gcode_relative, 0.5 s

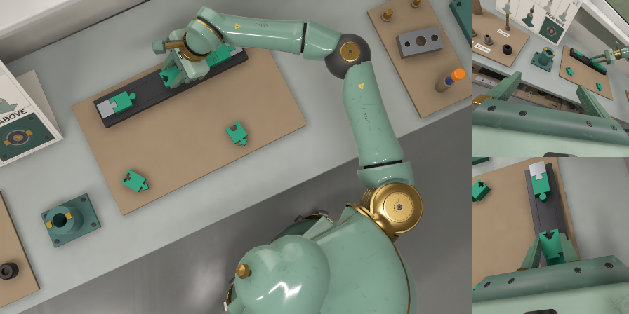R 680 -117 65, 15 52 -84, 96 -28 0, 36. L 366 378 232, 76 -34 -55, -22 -94 27, 110. Base. Camera 308 -3 1363, 9 -7 -99, -68 -73 -1

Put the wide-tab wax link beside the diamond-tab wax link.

T1 G91 G1 X0.4 Y0.1 Z-4.8 A0.0 B0.0 C0.0 S26.2
